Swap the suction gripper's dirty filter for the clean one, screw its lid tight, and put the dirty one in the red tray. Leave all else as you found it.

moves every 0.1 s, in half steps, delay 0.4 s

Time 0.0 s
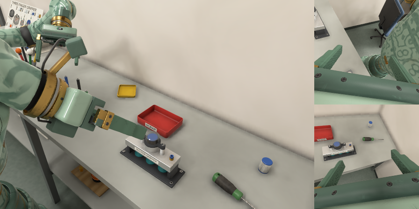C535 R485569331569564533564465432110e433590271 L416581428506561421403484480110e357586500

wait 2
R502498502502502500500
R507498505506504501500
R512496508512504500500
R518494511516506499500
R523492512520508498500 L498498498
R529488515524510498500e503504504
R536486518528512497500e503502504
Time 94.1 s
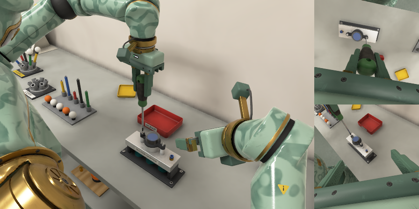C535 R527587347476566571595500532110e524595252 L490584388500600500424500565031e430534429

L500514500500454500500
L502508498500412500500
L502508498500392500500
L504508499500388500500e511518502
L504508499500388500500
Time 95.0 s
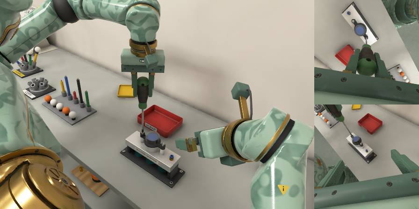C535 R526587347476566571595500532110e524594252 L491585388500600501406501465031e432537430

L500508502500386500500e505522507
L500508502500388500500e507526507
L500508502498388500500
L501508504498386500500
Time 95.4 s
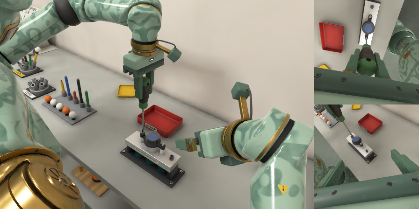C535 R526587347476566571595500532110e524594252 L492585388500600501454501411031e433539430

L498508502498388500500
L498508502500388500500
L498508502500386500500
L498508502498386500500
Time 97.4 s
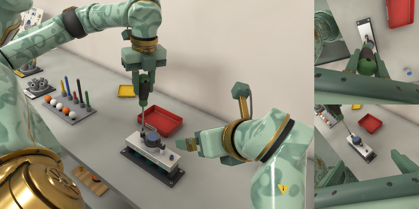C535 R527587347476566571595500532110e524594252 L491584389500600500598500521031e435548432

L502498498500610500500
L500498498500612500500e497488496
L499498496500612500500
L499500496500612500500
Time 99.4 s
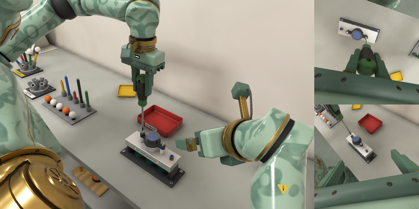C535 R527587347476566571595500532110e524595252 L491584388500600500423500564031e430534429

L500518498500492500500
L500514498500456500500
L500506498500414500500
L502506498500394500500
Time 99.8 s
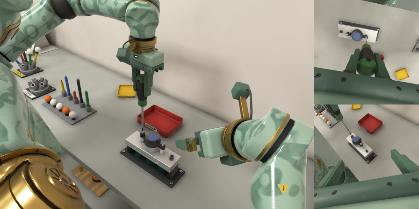C535 R527587347476566571595500532110e524595252 L490584388500600500424500565031e430534430

L504506499500390500500e509518503
L502506500500390500500
L502508500498392500500
L502508502498392500500
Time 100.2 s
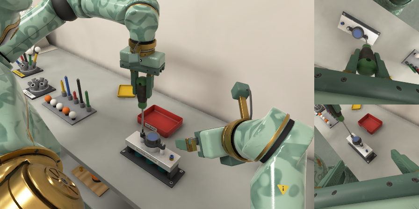C535 R527587347476566571595500532110e524595252 L491585388501600501400501508031e431536430

L502508500500390500500
L502508500500390500500
L502508502498390500500e509520504
L503508504498390500500e509526506
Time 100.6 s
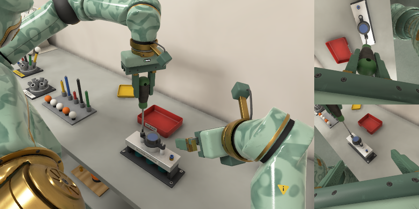C535 R526587347476566571595500532110e524595252 L491585388500600500419501442031e432538430

L500508502498390500500
L500508502498390500500
L500508502498390500500
L498508502500390498500
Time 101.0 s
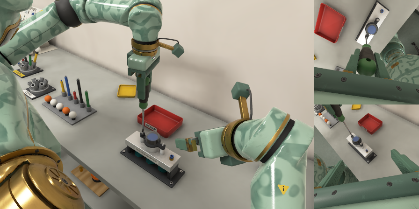C535 R526587347476566571595500532110e524594252 L492585388500600501486501401031e433541430

L498508500500390498500
L498508502498390498500
L498508502498392500500e507532507
L498508500498392500500
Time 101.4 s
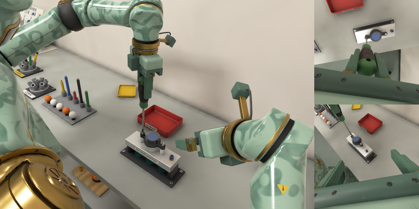C535 R526587347476566571595500532110e524595252 L492585389500600501570501429031e434544431

L498508500498398498500
L498504500500436498500
L500500500
L502494500498496500500
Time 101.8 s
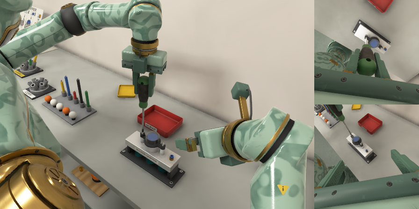C535 R527587347476566571595500532110e524595252 L491585389500600500600500492031e435548432

L500488500
L500488498
hold
hold
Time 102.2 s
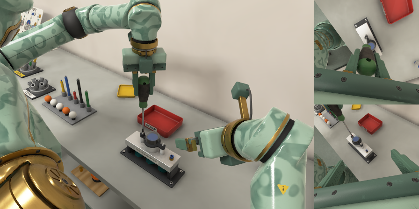C535 R527587347476566571595500532110e524595252 L491585389499600500598501520031e435549432

hold
L496498501500474500500
L496498501502448500500
L496500501502440500500
L496500501500440500500
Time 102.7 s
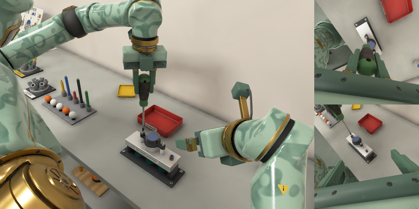C535 R527587347476566571595500532110e524595252 L491584389500600499598500520031e435549432

L496498501500440500500
L496502499500444500500
L498510498500464500500
L500518498500482500500
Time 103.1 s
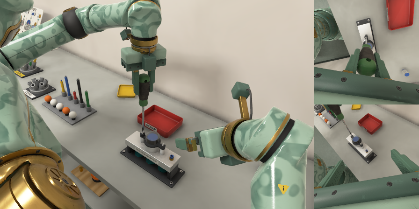C535 R527587347476566571595500532110e524595252 L491584389500600500581500558031e436550432

L498514498500458500500
L498508498500420500500e506532501
L498508498500402500500
L500508498500404500500
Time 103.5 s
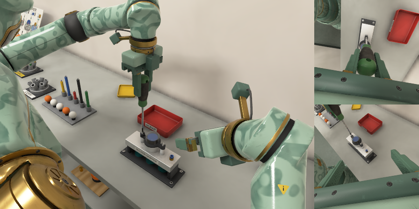C535 R527587347476566571595500532110e524595252 L491585389500600500561500579032e436553433

L500504500500438498500
L500498500
L500492502500494500500
L500486500500504500500
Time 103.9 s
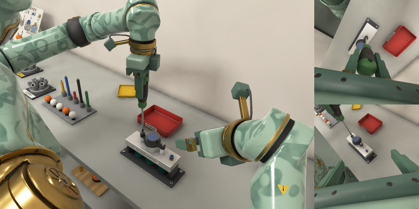C535 R527587347476566571595500532110e524595252 L490585389500600500503500600034e438558432

L500484500502540500500
L498486502502582500500
L498498502500600500500
L500500502498604500500
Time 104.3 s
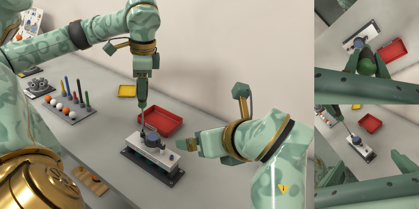C535 R527587347476566571595500532110e524595252 L490585389500600499495501600033e438558432

L502500502500604500500
L502498502500604500500
L500498500500604500500e496484499
L500498500500606500500
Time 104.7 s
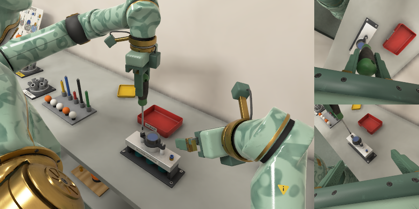C535 R527587347476566571595500532110e524595252 L490584389500600500559500581033e436552433

L502498500500604500500
L502498500500602500500
L502498498500604500500
L500498498500604500500
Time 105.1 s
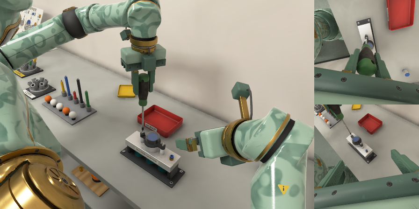C535 R527587347476566571595500532110e524594252 L491584389500600500597500525033e435548432

L500498498500606500500
L500498498500604500500e497488496
L499498496500604500500
L499500496500598500500
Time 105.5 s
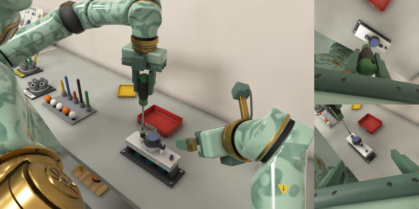C535 R527587347476566571595500532110e524594252 L491584389500600500586500449033e434544431

L500498498500562500500
hold
hold
hold
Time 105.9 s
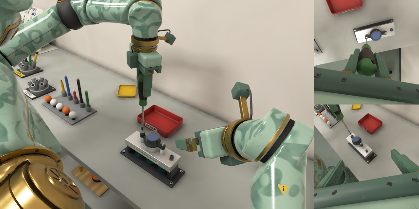C535 R527587347476566571595500532110e524595252 L492584389500600500526500403033e433541431

L500500498500526500500
L500500498500554500500
L502498498500562500500
L502498498500562500500
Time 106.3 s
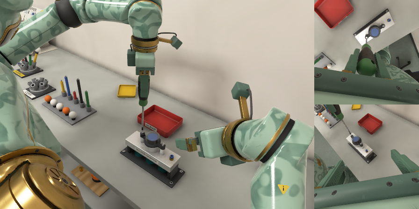C535 R527587347476566571595500532110e524595252 L492584389500600500508500400033e433540430

L502500498500564500500
L500502498500560500500
L498510498498536500500
L498516500500506500500
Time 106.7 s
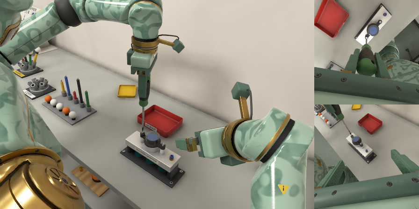C535 R527587347476566571595500532110e524595252 L492584388500600500471500404033e433539430

L500514502500464500500e505516505
L501514504500426502500e505522507
L501514504500408502500e505524507
L499514504500406502500
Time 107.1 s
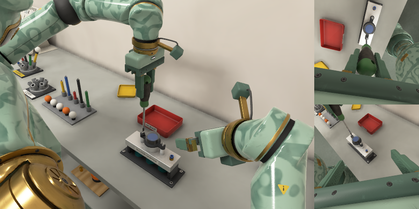C535 R527587347476566571595500532110e524594252 L492585388500600500441500420033e433538430

L499514504500406500500
L499508504500406500500
L496508503500406500500
L496506503500404500500
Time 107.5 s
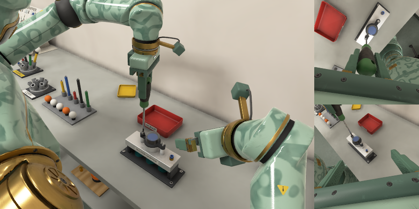C535 R526587347476566571595500532110e524595252 L492585388500600500489500401033e434542431

L496506503500404500500
L496504501498402500500
L494504499498402500500
L496504499500404500500e507522503
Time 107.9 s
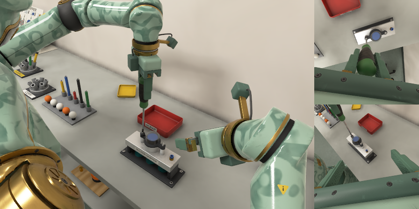C535 R527587347476566571595500532110e524595252 L492586389500600500560500420032e434544432

L495502497500404500500
L495502497500410500500
L498498498498442500500
L498494500
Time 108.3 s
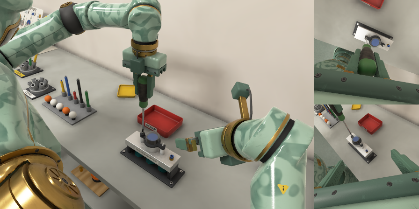C535 R527587347476566571595500532110e524594252 L491586389500600500597500477029e434548433

L498488500500490500500
L498482500
L498480498500496500500
hold
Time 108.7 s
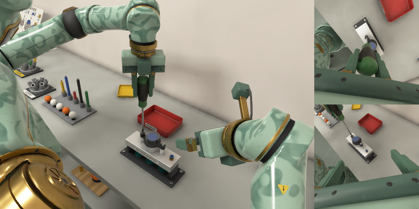C535 R527587347476566571595500532110e524594252 L491586389500600499599500517034e435550433

hold
hold
hold
hold
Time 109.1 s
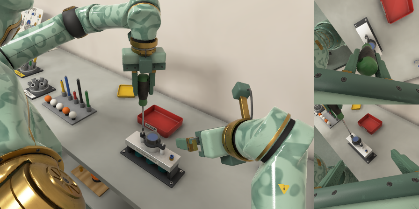C535 R526587347476566571595500532110e524594252 L491584389500600500598500519033e435548433

L500500500500520500500
L500502502500540500500
L501502504500548500500
L500500502500548500500
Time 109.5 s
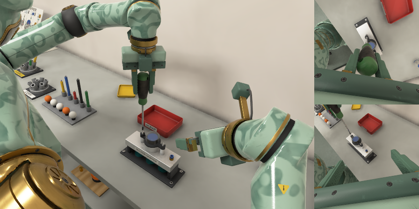C535 R527587347476566571595500532110e524594252 L491584389500600500598500519033e435548433

L500498502500548500500
L500500502500550500500
L502502502500548500500e500500500
L500502502500544500500
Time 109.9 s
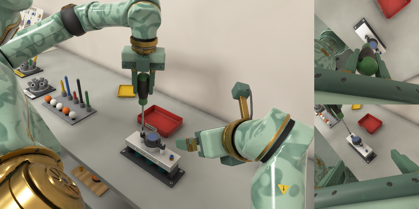C535 R527587347476566571595500532110e524594252 L491584390500600499599500487033e434547432

L500510500500528500500
L498516498500502500500
L498516498500460500500
L498516498500424500500
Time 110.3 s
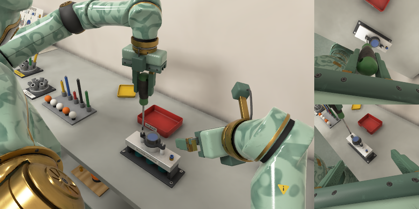C535 R527587347476566571595500532110e524595252 L492585390499600500588500453033e434546432

L498516498498406500500
L498514498498408500500
L498512500498440500500
L500506500
